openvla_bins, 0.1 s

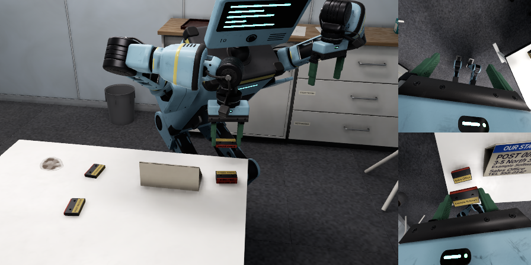R 78 26 1100, -2 89 46, -100 -1 -3, 61. L 407 -177 1233, -2 89 46, -84 24 -49, 110. Camera 652, 2 -89 -46

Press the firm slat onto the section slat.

128 135 133 128 127 127 107 128 128 128 128 128 128 255
